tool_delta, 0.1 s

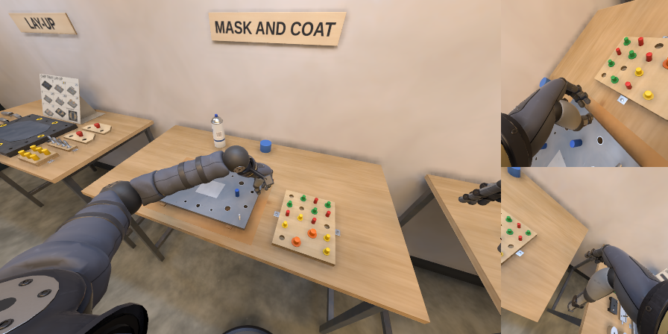R 478 316 193, 0 100 0, 31 0 95, 96, tips 15 -12 123, 21 106 124, 4 106 125, -13 107 122, -28 104 102. L 43 488 431, -1 100 0, -69 0 -72, 19, tips 15 -30 124, 23 -64 125, 6 -64 125, -10 -40 66, -21 -39 60. Base. Head 18 41. Camera 593, 0 66 75, 100 0 0

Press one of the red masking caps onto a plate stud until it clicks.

R500500500 L553488500501501511501t500500500i500500500m500500500r500500500l500500500 B500500500
